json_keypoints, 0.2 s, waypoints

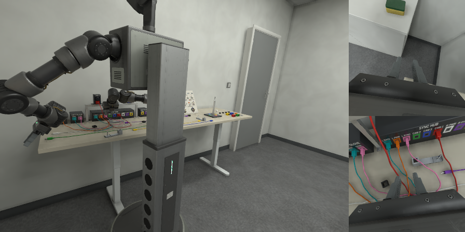R 560 -2 104, 59 -8 -80, -13 -99 0, 32. L 359 514 53, 6 63 -78, 100 -9 0, 29. Base. Camera -709 565 429, 67 -70 -23, -71 -70 6
{"right": {"points": [488.4, 8.4, 200.5, 563.1, 24.4, 104.3, 556.1, -27.5, 104.5]}, "left": {"points": [351.6, 438.6, 146.6, 383.0, 511.6, 53.5, 334.5, 516.0, 53.3]}, "base": [0.0, 0.0, 0.000]}

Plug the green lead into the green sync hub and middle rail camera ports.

{"right": {"points": [531.4, 5.0, 195.4, 607.8, 13.7, 101.0, 601.5, -27.1, 101.2]}, "left": {"points": [351.6, 438.5, 146.6, 383.0, 511.5, 53.5, 334.5, 515.9, 53.3]}}
